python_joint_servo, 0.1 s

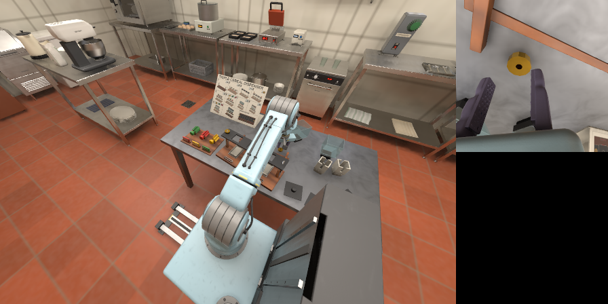R joints 90 63 -2 74 -11 50 -54, 44 -629 52, -1 0 -100, 79 61 0, 46. Torso joints 534. Base. Camera -20 118 778, 34 -55 -76, -85 -52 0
arm.servo_j([1.576, 1.104, -0.034, 1.285, -0.196, 0.879, -0.935])
arm.gripper.move(0.046)
torso.move(0.534)
base.move(0.000, 0.000, 0.000)

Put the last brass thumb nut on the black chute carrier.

arm.servo_j([1.578, 1.105, -0.033, 1.283, -0.198, 0.878, -0.940])
